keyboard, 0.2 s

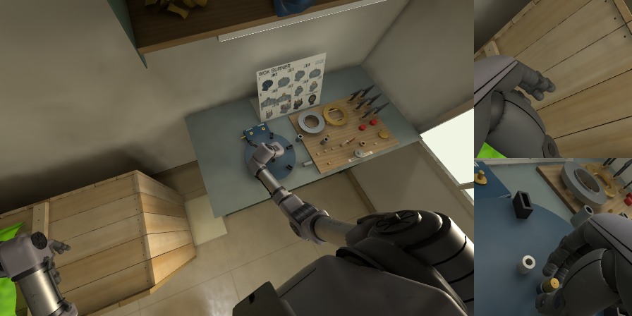R 186 883 368, 0 100 -1, 76 1 65, 20, tips 15 29 124, 22 64 125, 5 64 125, -11 40 66, -27 37 59. L -577 651 -118, 10 81 -57, 56 -52 -65, 96, tips 15 12 123, 26 -105 124, 5 -106 125, -16 -106 122, -40 -102 103. Base. Camera 943, 0 93 36, 100 0 0

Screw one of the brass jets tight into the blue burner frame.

R> r1 q22
